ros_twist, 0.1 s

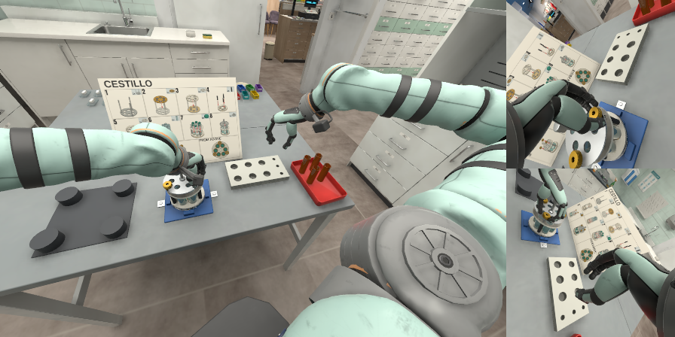R 396 -371 202, 0 0 -100, 94 34 0, 28, tips 13 19 104, 20 60 105, 5 59 105. L 467 -149 114, -1 1 -100, -67 74 1, 22, tips 14 -22 105, 20 -57 105, 5 -57 105. Base. Camera 139 -54 497, 52 -47 -71, -60 -80 9

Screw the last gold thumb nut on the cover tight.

right_twist: {linear: {x: 0.000, y: 0.000, z: 0.000}, angular: {x: 0.00, y: 0.00, z: 0.00}}
right_gripper: {position: 0.028}
right_thumb: {thumb_x: 0.000, thumb_y: 0.000, thumb_z: 0.000}
right_index: {index_x: 0.000, index_y: 0.000, index_z: 0.000}
right_middle: {middle_x: 0.000, middle_y: 0.000, middle_z: 0.000}
left_twist: {linear: {x: 0.009, y: 0.000, z: -0.002}, angular: {x: 0.00, y: 0.02, z: 1.90}}
left_gripper: {position: 0.022}
left_thumb: {thumb_x: -0.014, thumb_y: 0.015, thumb_z: 0.000}
left_index: {index_x: 0.000, index_y: 0.000, index_z: 0.000}
left_middle: {middle_x: 0.000, middle_y: 0.000, middle_z: 0.000}
cmd_vel: {linear: {x: 0.000, y: 0.000}, angular: {z: 0.00}}
